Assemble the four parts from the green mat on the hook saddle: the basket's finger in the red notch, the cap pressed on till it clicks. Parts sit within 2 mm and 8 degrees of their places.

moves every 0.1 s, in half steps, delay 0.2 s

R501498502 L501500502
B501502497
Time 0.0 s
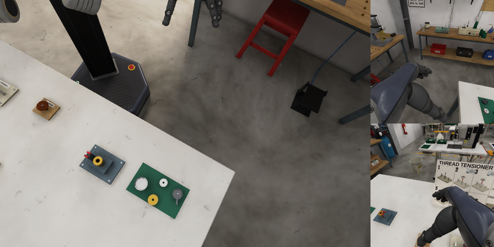C569 R380611318554580475449507414096t515488623i521606624m504606625r487607622l472604602e363637392 L512595349505579439400504497096t515512623i521394624m504394625r487393622l472396602e435617389

R499500503 L499498503 B503508488
B506515476
B510522464
B513529454
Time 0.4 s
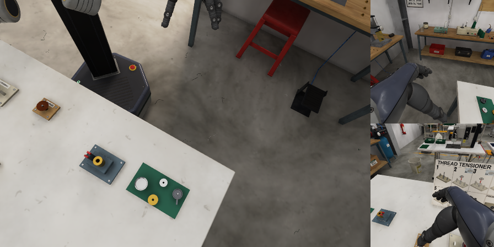C569 R378612319553580473446508416096t515488623i521606624m504606625r487607622l472604602e365637393 L511595345503579438400504501096t515512623i521394624m504394625r487393622l472396602e437617388

B515535445
B518539438
B520542432
L501500502 B521544428
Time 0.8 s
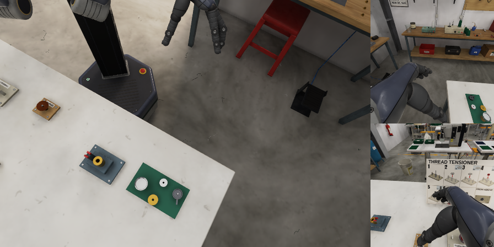C569 R377611323549580466435508425096t515488623i521606624m504606625r487607622l472604602e372637397 L512595329494579439401504515096t515512623i521394624m504394625r487393622l472396602e442617384

B522545425
B522546425
B521545427
B520543430
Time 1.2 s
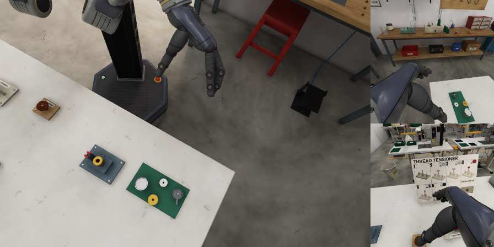C569 R374611330538580455418508444096t515488623i521606624m504606625r487607622l472604602e390637403 L507595302479579442408504539096t515512623i521394624m504394625r487393622l472396602e454617371

B519539436
B516535443
B513530452
B511524462
